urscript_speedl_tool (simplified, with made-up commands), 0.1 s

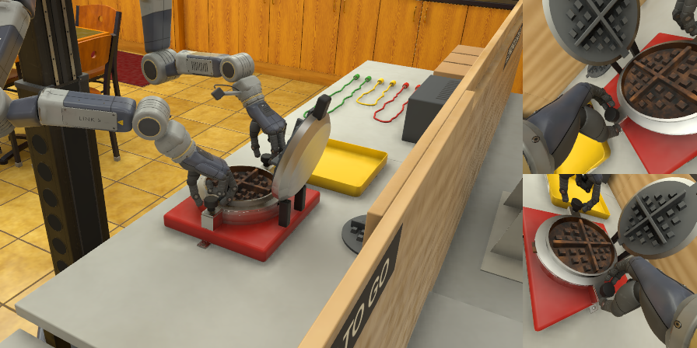R -96 580 966, 0 100 0, 97 0 25, 35, tips 15 22 124, 23 72 125, 6 72 125, -10 40 63, -22 39 55. L 25 579 1189, 0 100 1, -77 -1 64, 36, tips 15 -21 124, 24 -73 125, 7 -73 125, -10 -41 65, -22 -40 58. Base. Camera 1484, 1 47 88, 100 -3 0

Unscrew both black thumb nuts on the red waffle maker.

right: speedl(in_tool([-0.001, 0.000, 0.007, -0.04, 0.02, 1.77]), a=5)
right: rq_move(159)
right: set_thumb([0.000, 0.000, 0.000])
right: set_index([0.000, 0.000, 0.000])
right: set_middle([0.000, 0.000, 0.000])
right: set_ring([0.001, 0.000, 0.010])
right: set_little([0.000, 0.000, 0.000])
left: speedl(in_tool([0.000, 0.000, 0.000, -0.01, 0.06, 1.76]), a=5)
left: rq_move(158)
left: set_thumb([0.000, 0.000, 0.000])
left: set_index([0.000, 0.000, 0.000])
left: set_middle([0.000, 0.000, 0.000])
left: set_ring([0.000, 0.000, 0.000])
left: set_little([0.009, 0.005, 0.014])
set_base([0.000, 0.000, 0.00])
